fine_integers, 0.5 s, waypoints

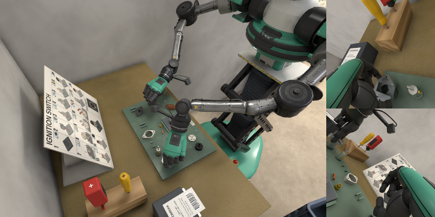R 597 -118 90, 60 14 -79, 64 51 58, 2, tips 17 34 107, 19 59 108, 6 44 74, -10 40 66, -21 39 60. L 650 143 61, 0 0 -100, -73 -68 0, 31, tips 15 -14 124, 15 -77 125, 6 -44 69, -10 -40 61, -21 -40 55. Base. Camera 851 440 745, -34 -58 -74, -87 50 0
59746,-11845,8999,12228,22721,5855,226,1706,3415,10659,1858,5919,10786,622,4363,7441,-964,3981,6623,-2139,3892,5977,65000,14264,6058,-28817,12481,-34,3098,1514,-1410,12446,1494,-7652,12537,615,-4364,6928,-970,-3992,6125,-2071,-3994,5490,0,0,0

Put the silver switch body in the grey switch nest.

59738,-11852,9006,12227,22721,5856,258,1720,3373,10642,1848,5940,10795,618,4386,7492,-969,3980,6630,-2097,3889,5902,64960,14213,7712,-28812,12485,34,1598,1609,-3282,12150,1687,-5781,12151,616,-4367,6389,-960,-4082,5716,-2111,-4095,5138,-2,-1,-1
